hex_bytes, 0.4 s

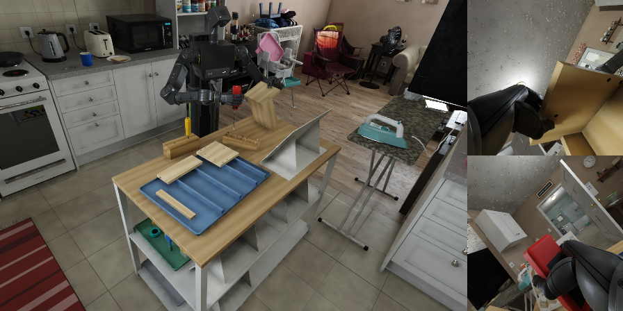R 84 555 1379, 88 4 47, 47 -17 -87, 4, tips 19 26 101, 15 48 97, 4 38 94, -11 41 97, -26 53 92. L 269 585 1591, -27 36 -89, 33 91 26, 8, tips 12 -29 104, 20 -50 105, 5 -50 105, -9 -36 47, -18 -35 42. Base. Camera 1646, 4 57 82, 100 -7 0

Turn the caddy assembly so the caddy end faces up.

7FD804802800800800FFF8008008008008008008008008008008008008008008006C29EA5B6AB07EF677FFF800800800800800800800800800800800800800800800800800800
